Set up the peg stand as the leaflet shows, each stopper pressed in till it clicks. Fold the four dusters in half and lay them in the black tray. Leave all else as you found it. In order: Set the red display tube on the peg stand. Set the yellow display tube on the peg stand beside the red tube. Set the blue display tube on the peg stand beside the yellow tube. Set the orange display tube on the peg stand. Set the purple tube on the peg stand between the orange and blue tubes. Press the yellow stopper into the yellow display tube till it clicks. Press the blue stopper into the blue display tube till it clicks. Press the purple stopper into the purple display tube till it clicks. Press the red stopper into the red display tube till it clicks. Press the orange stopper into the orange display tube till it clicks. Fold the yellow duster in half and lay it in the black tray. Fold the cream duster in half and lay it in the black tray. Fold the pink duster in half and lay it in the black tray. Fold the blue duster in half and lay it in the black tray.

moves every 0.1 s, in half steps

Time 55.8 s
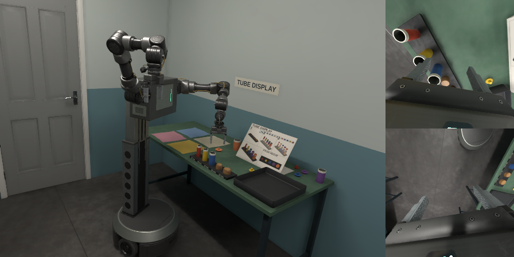C518 R457571582500600500545500590110e404504618 L560673724500600500600500500088e565578776

L540500603502484501500
L540500603500484500500e499496603
L539500605500482500500e493490601
L539500605500482500500
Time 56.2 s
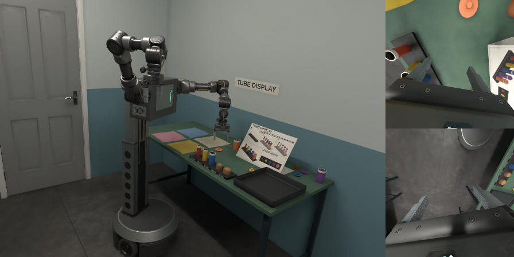C518 R457571581500600500545500589110e404505618 L567673744500600500599500511088e565577796

L540498603500482500500
L542500604500482500500
L546500599502482501500
L553500593502484501500
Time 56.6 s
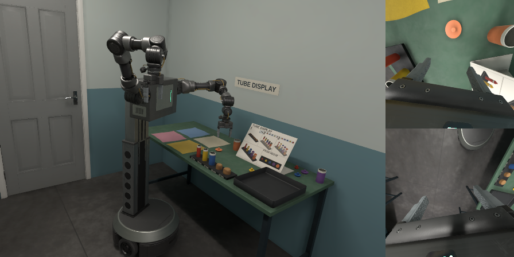C518 R457571582500600500545500589110e404505618 L575673762500600500598500522088e562577815

L563500584501484498500e481496551
L573502580501484498500
L580502574501484498500
L583504573500484500500
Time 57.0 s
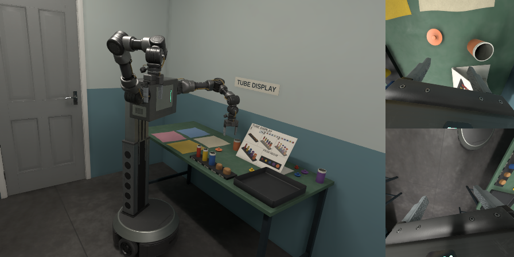C518 R457571581500600500545500589110e404505618 L591673779500600500594500534088e559577823

L580506569500486500500
L580506569500484500500
L571518559501486498500
L556538547501490498500
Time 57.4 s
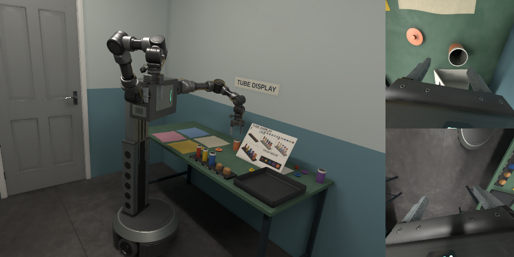C518 R457571582500600500545500589110e404505618 L605676792500600500590500543088e559580823

L535562530503494499500
L517578516
L507582505
L502574501
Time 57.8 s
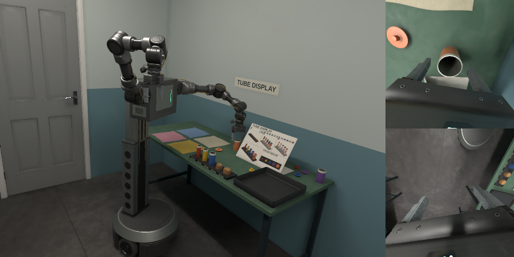C518 R457571581500600500545500589110e404505618 L609690795500600501590500544088e561588818

L500558500
L498542499
L498526499
hold
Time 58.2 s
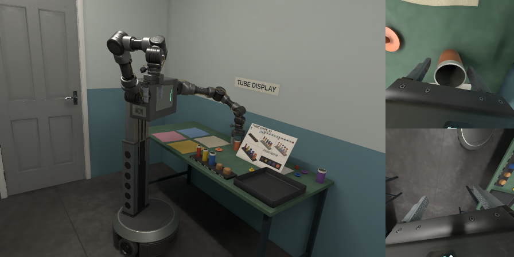C518 R457571581500600500545500589110e404505618 L609698795500600501590500544088e561595815

hold
hold
L500500500500500500496
hold
L500500500
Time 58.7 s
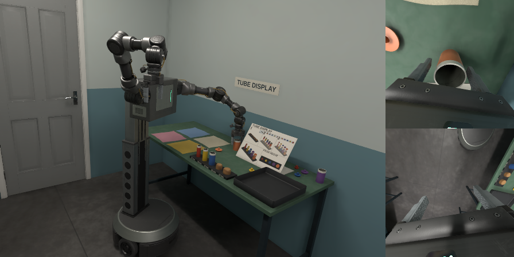C518 R457571581500600500545500589110e404505618 L609698795500600501590500544084e561595815

L500500500500500500496
hold
L500498500500500500496
hold
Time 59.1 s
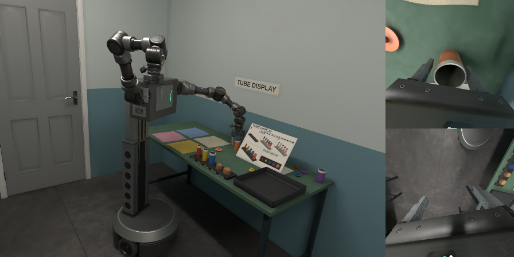C518 R457571581500600500545500589110e404505618 L609698795500600501590500544076e561595815

L500500500500500500496
hold
L500500500498500499496
hold
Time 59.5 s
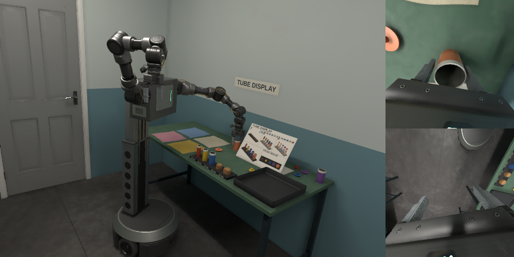C518 R457571581500600500545500589110e404505618 L609698795500600500590500544068e561595815

L500500500500500500496
L500500500
L500500500500500500496
hold
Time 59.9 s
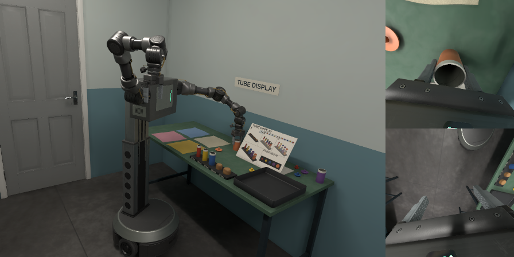C518 R457571581500600500545500589110e404505618 L609698795500600500590500544060e561595815

L500500500500500500496
hold
L499500502500500500496
L498500499500500500505
hold
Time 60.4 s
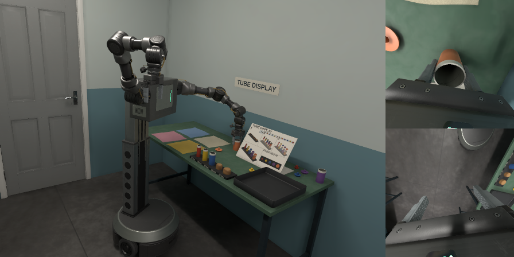C518 R457571581500600500545500589110e404505618 L609698795500600500590500544059e561595816

L500500500
hold
hold
L500496500
